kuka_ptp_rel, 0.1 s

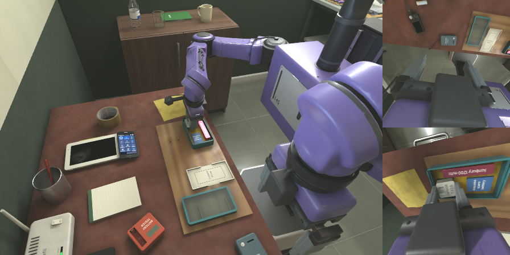R joints 85 40 97 115 -45 -135 -59, 426 -135 38, 2 -21 -98, -8 98 -21, 41. L joints 167 64 44 99 2 -147 88, 401 371 301, 0 0 -100, 0 -100 0, 94. Torso joints 565. Base. Camera 577 484 643, -17 -69 -71, -97 23 1

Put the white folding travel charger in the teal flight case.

R: GRIP(30.0)
